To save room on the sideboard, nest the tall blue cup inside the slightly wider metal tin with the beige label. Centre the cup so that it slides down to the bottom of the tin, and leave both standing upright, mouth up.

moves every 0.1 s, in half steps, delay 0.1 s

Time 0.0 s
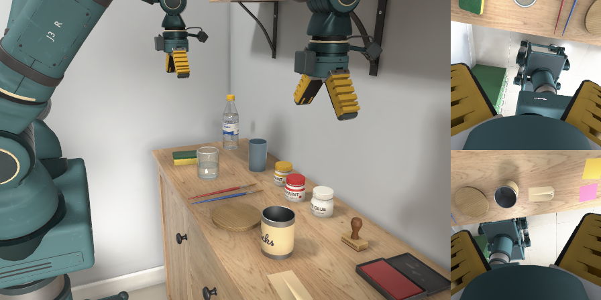C520 R544537406500600500537500407087e466472378 L466534508500600500538500407087e386459499

hold
R500500498 L506504501500502500500
R501500494 L513512505502508500492
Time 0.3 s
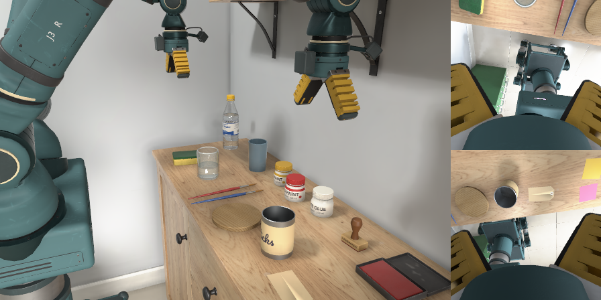C520 R544537406500600500537500407087e466472378 L466535508500600500537500407087e386460499

R505500489 L526526511504516499500
R508500483 L541538518504524499485
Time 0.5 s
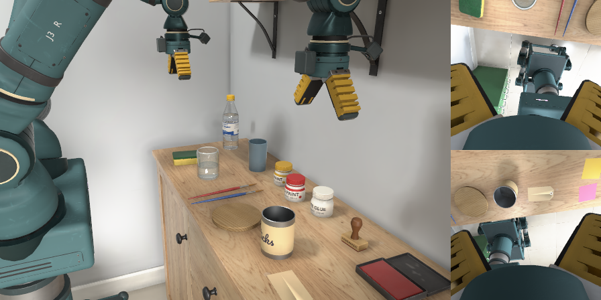C520 R544537405500600500537500407087e466472378 L468537509500600501532501405080e389460500

R510500476 L554550524506530500500
R514502468 L563556528507534498492
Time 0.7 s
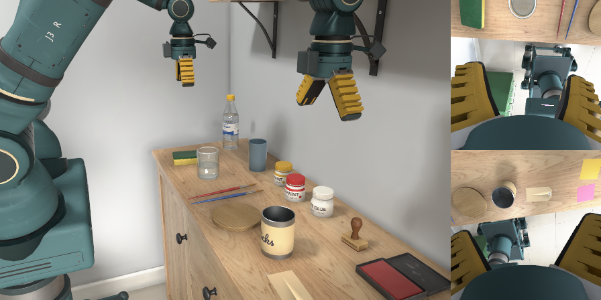C520 R545537403500600500537500407087e467473377 L474542511500600503522503402073e396462501

R515502463 L564558526507536498500
R517500457 L564558526509538498492
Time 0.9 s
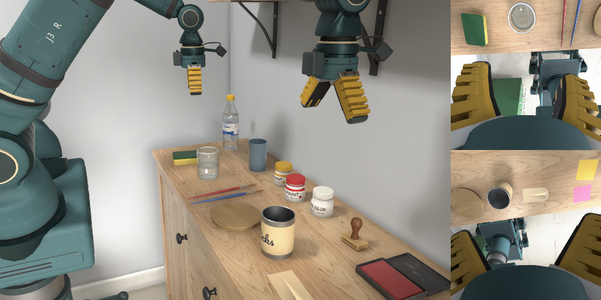C520 R547537400500600500537500407087e467473376 L479546514501600505513504401066e399464502

R518498451 L566560527509538498500
R521500450 L565560529509538498492
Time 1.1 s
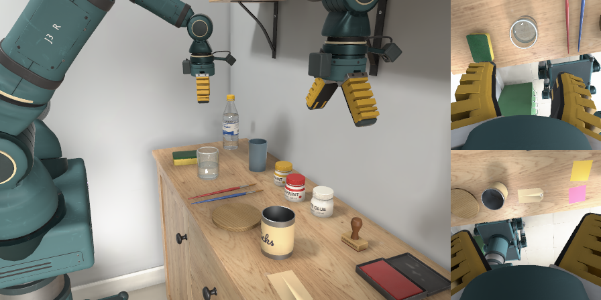C520 R549537394500600500537500407087e468474374 L487554517503600508496508400060e410469505

R521500448 L567562529509538498500
R521500448 L567560529507538496491
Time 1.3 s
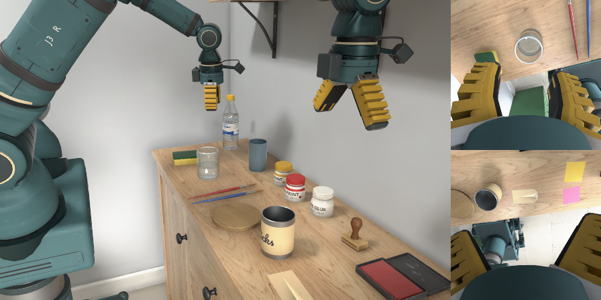C520 R551537389500600500538500407087e469475373 L494560520504599510482511402053e417474507

R519500447 L567560527507538496500
R518500451 L566558527509538498491
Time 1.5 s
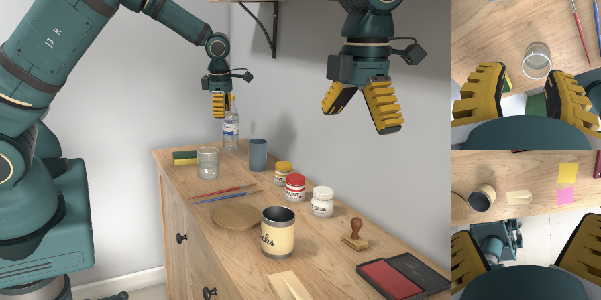C520 R553537383500600500537500407087e471477371 L501567523507599512469513406045e423479509

R517500455 L566560527509538498500
R516502459 L567560529509538498493
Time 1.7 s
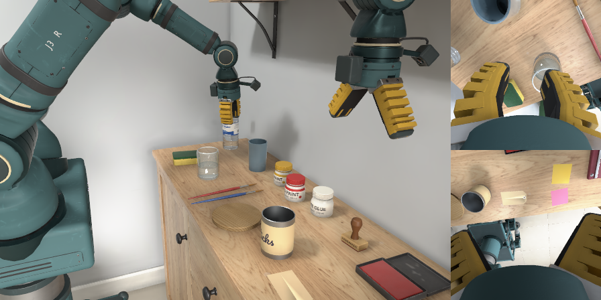C520 R555537379500600500538500407087e472478370 L508573526508599514457516411038e429485510

R515500467 L563558528507536496500
R511500472 L558554525507534496496
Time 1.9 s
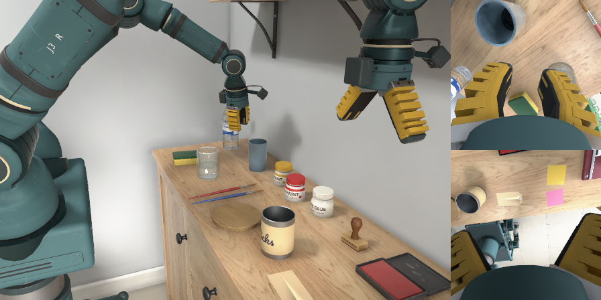C520 R557537375500600500538500407087e473479369 L514579529511598515446518418033e435492512

R507500481 L547542520507528498500
R505500487 L532528514504520499500
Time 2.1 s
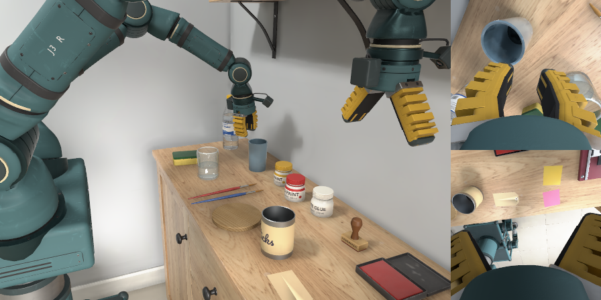C520 R558537373500600500537500407087e474480369 L519584531513598516437520425030e438497513

L517514508502510499500
hold
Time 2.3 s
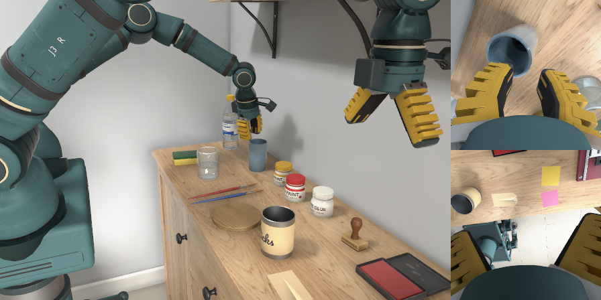C520 R558537372500600500537500407087e474480368 L521586532514598516434521428030e440500513

R500500500
hold
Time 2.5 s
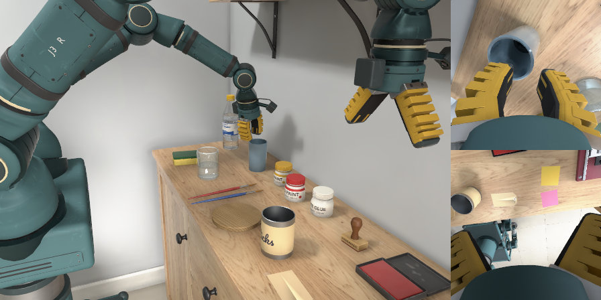C520 R558537372500600500537500407087e474480369 L521586532514598516434522428030e440500513

hold
L502506500
L504518499
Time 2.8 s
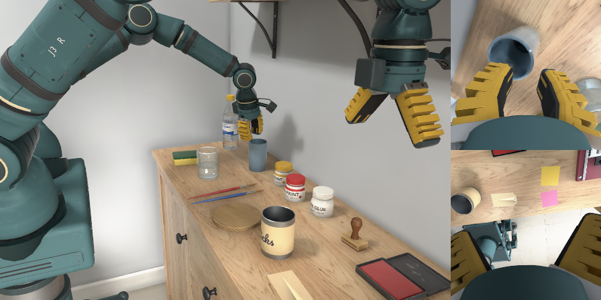C520 R558537372500600500537500407087e474480368 L521586532514598516434522428030e440500513

L504530499
L502536499
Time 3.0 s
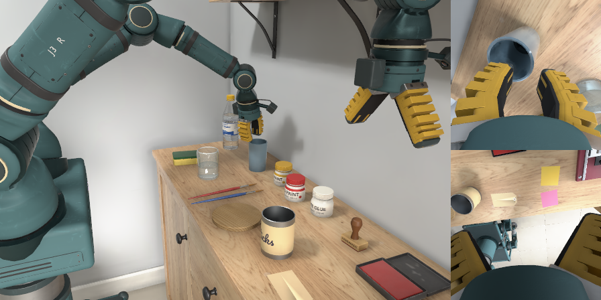C520 R558537372500600500537500407087e474480368 L522588532514598516434522428030e441502513

L502536500
L502528500
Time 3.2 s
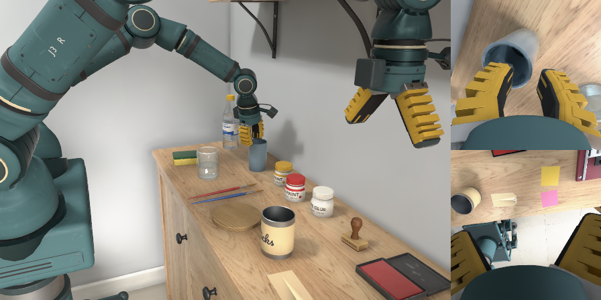C520 R558537372500600500537500407087e474480369 L522592532514598516434521428030e442504513

L500518500
hold
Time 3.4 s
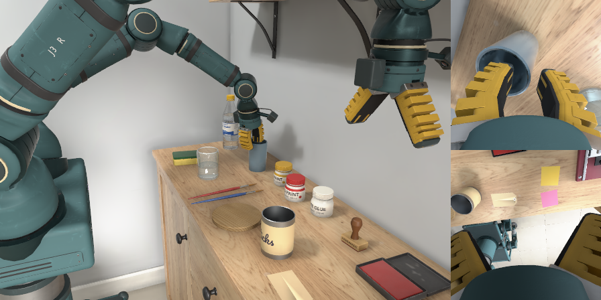C520 R558537372500600500537500407087e474480368 L522595532514598516434521428030e443505513

hold
L500500500500502500470
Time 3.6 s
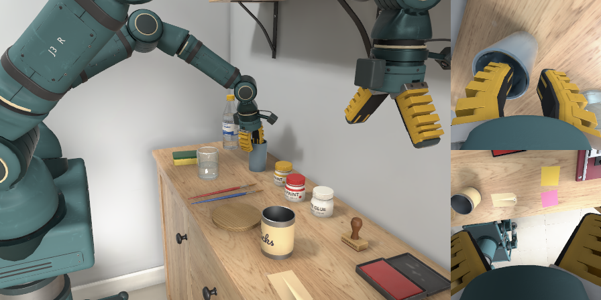C520 R558537372500600500537500407087e474480368 L522595532514598516434522428030e443505513

hold
hold
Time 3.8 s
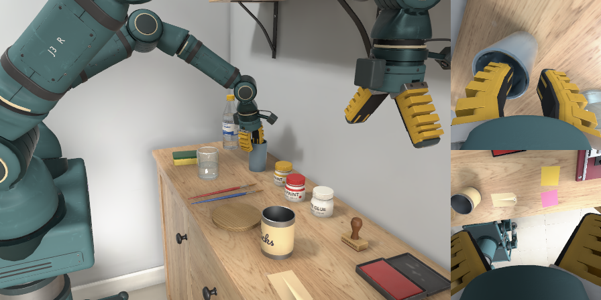C520 R558537372500600500537500407087e474480368 L522595532514598516434522428030e443505513

hold
hold
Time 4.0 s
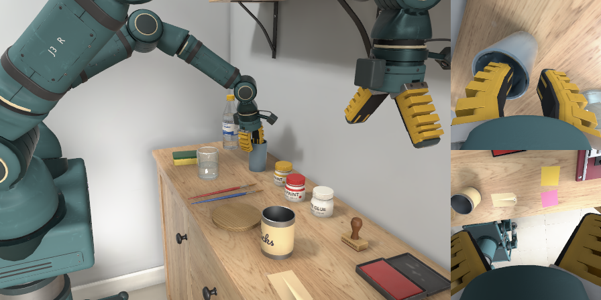C520 R558537372500600500537500407087e474480368 L522595532514598516434522428019e443505513

hold
hold
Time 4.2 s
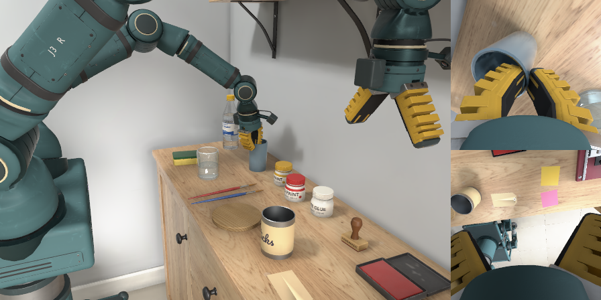C520 R558537372500600500537500407087e474480368 L522595532514598516434522428004e443505513

hold
L500488498
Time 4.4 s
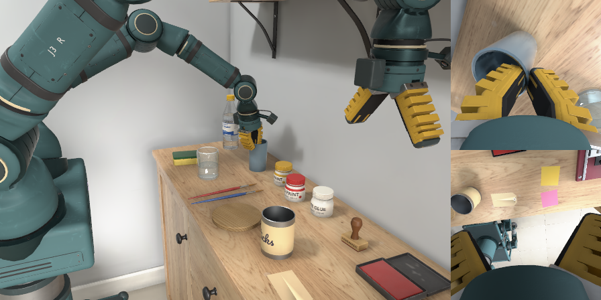C520 R558537372500600500537500407087e474480368 L522595532514598516434521428004e443505513

L501470496
L500438490
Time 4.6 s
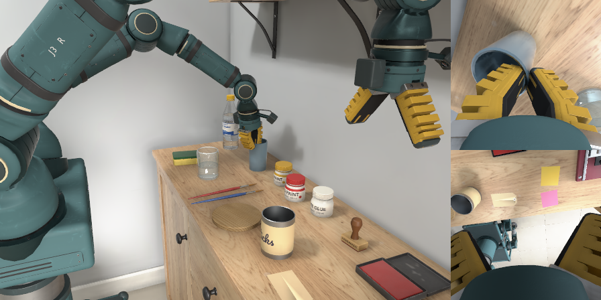C520 R558537372500600500537500407087e474480368 L522593532514598516434521428003e442504513

L499412481
L501398463
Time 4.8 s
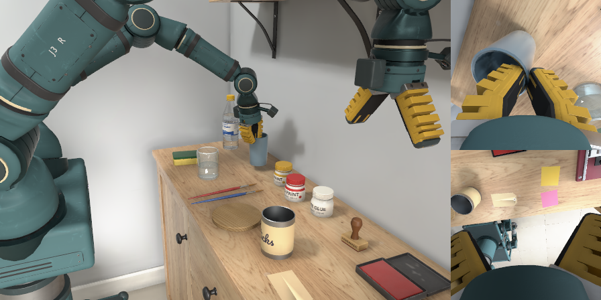C520 R558537372500600500537500407087e474480368 L522584530514598516434522428003e440499512

L501400445
L501418422
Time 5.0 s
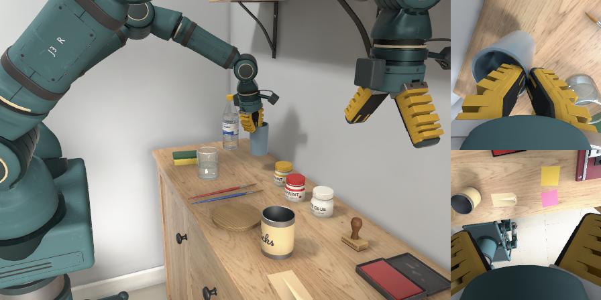C520 R558537372500600500537500407087e474480368 L522574525514598516434522428003e438493509

L501440405
L500468391500498500500
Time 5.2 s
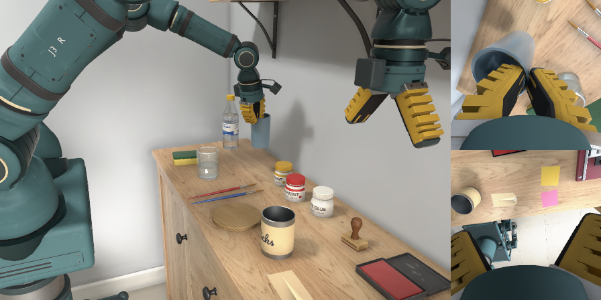C520 R558537372500600500537500407087e474480368 L522568518514598516434522428003e437490507

L502484383
L502494385
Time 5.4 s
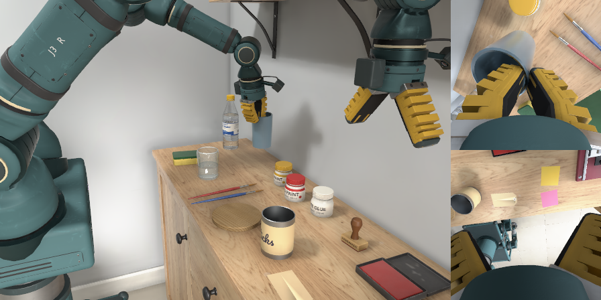C520 R558537372500600500537500407087e474480369 L523565503514598516434522428003e437486499

L502498383498500501500e515492456
L500500385e517496457
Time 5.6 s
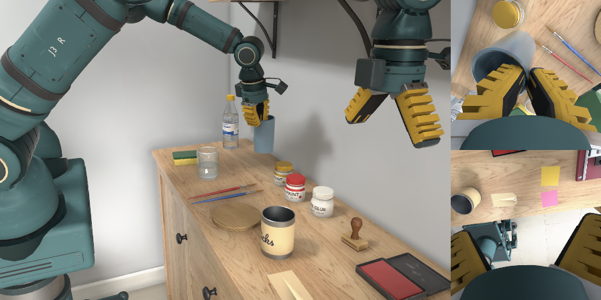C520 R558537372500600500537500407087e474480369 L523565491514598516434521427003e439485495

L500500383e516498451
L501498381
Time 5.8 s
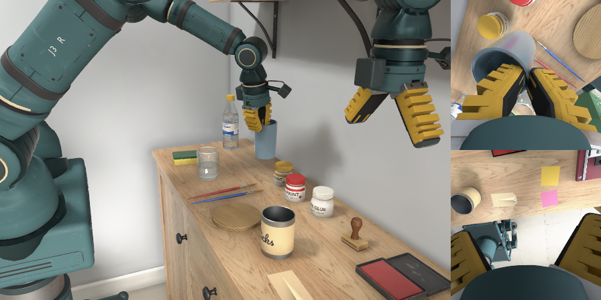C520 R558537372500600500537500407087e474480368 L523565479514598515434520427003e441484490

L501498381
L500498383500498500500
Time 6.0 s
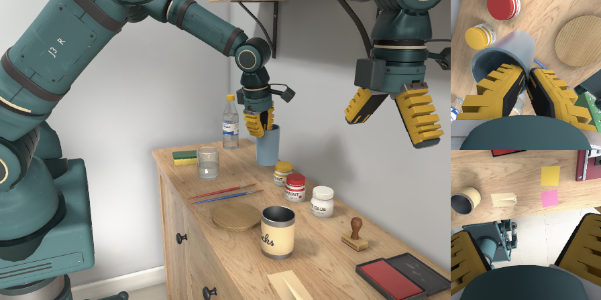C520 R558537372500600500537500407087e474481369 L523565467514598515434520427003e443484483

L502500385
L503498381
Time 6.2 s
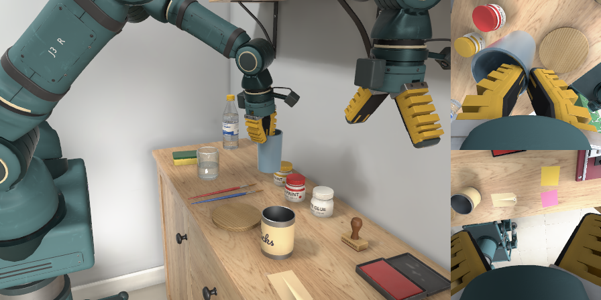C520 R558537372500600500537500407087e474481369 L524565455513598515435520427003e445485477

L502498383
L501502381498500500500
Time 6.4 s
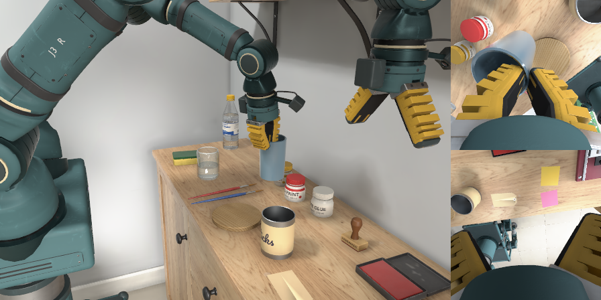C520 R558537372500600500537500407087e474481369 L524565442513598515435520427003e447487470

L499506388
L500510391
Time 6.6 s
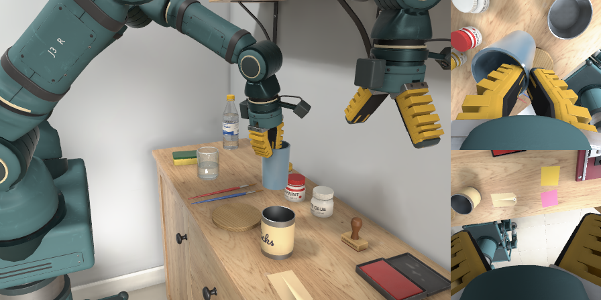C520 R558537372500600500537500407087e474481369 L524566433513598515435520427003e448488466

L502510402
L501510428
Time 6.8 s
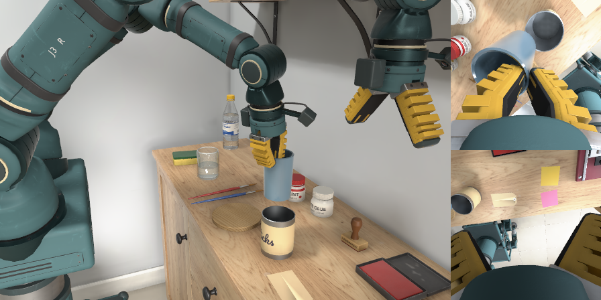C520 R558537372500600500537500407087e474481369 L524567420513598515435520427003e450492456

L498506456
L499502479
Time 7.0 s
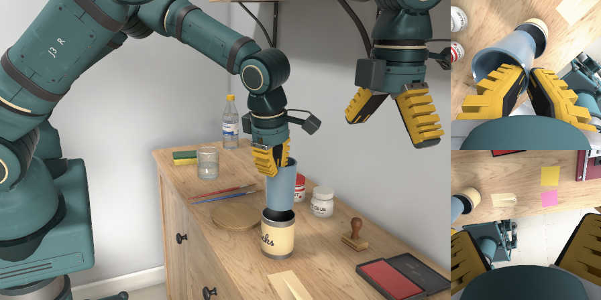C520 R558537372500600500537500407087e474481369 L524568415513598515435520427003e451494452

hold
hold
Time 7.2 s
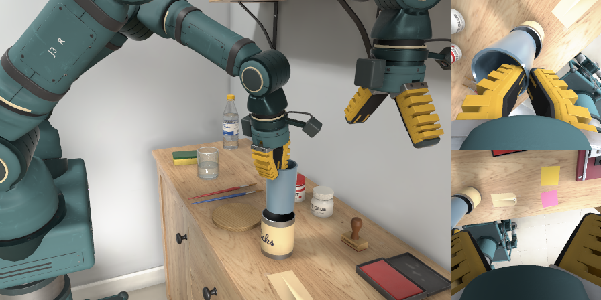C520 R558537372500600500537500407087e474481369 L524568414513598515435520427003e451494451

hold
hold
hold
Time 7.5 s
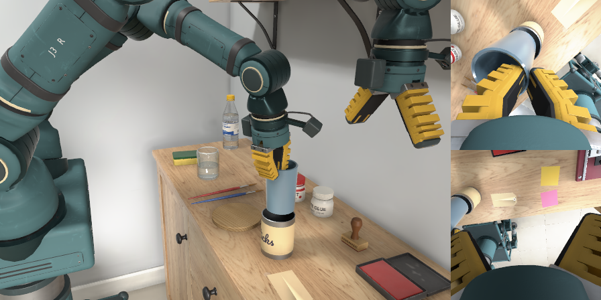C520 R558537372500600500537500407087e474481368 L524568414513598515435520427003e451494451

L498506500500502502500
L498512501
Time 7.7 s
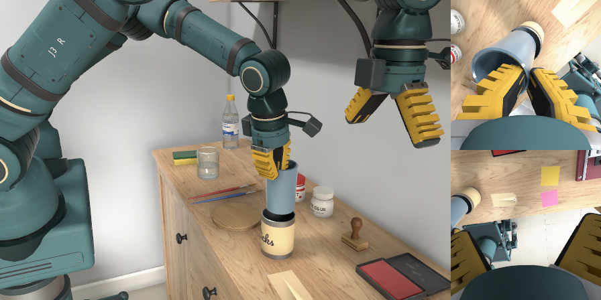C520 R558537372500600500537500407087e474481368 L524568414513598514435519427003e451494452

L498518501498502501500
L498520501
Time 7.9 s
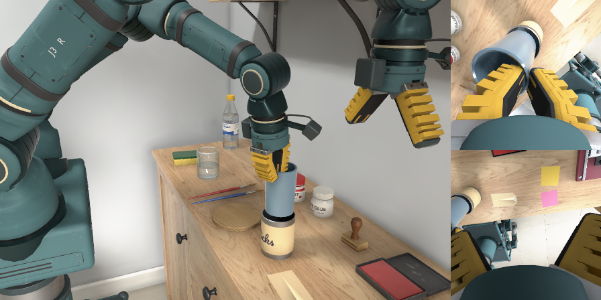C520 R558537372500600500537500407087e474481369 L524570414512598513434518427003e452495452

L498526500
L500534500
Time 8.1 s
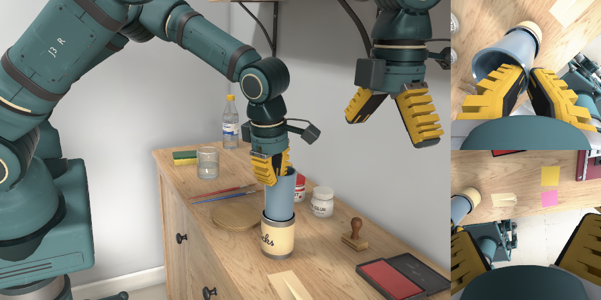C520 R558537372500600500537500407087e474481369 L524573414512598513434518427003e452496452

L500544500
L500552500
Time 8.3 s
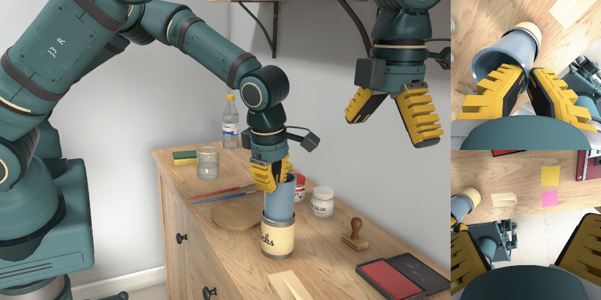C520 R558537372500600500537500407087e474481369 L524576414512598513434518427003e453496452

L500556500
L500554500
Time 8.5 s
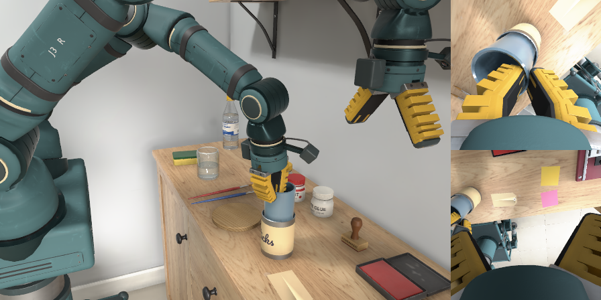C520 R558537372500600500537500407087e474481369 L524584414512598513434518427003e455500451

L500550502
L500540500502502499500
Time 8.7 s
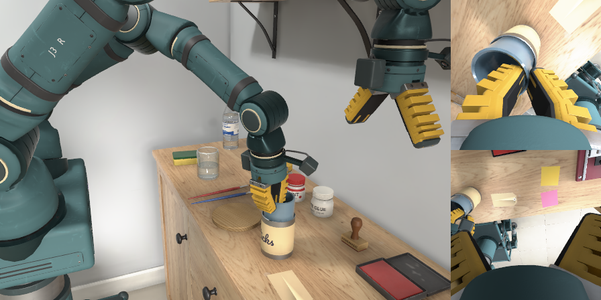C520 R558537372500600500537500407087e474481369 L524589414512598513434518427003e456503450

L498528500
L499518498502500499500
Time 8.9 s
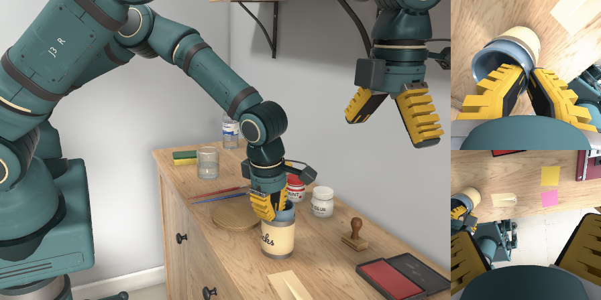C520 R558537372500600500537500407087e474481369 L524593414513598514433519428003e456504449

L500508500
hold
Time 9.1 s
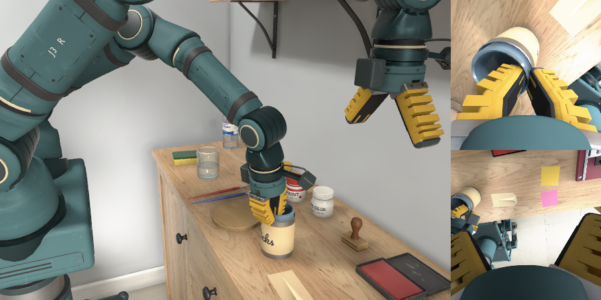C520 R558537372500600500537500407087e474481369 L524594414513598514434519428003e457505449

hold
L500502500500500500523
hold
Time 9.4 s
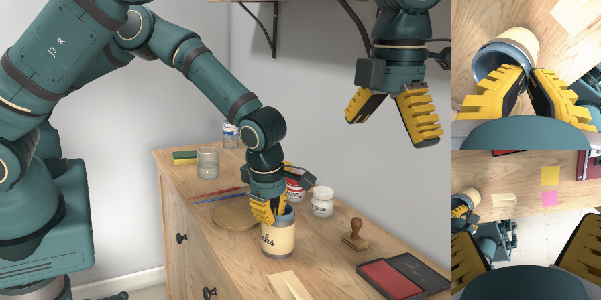C520 R558537372500600500537500407087e474481369 L524594414513598514434519428003e457505449

hold
hold
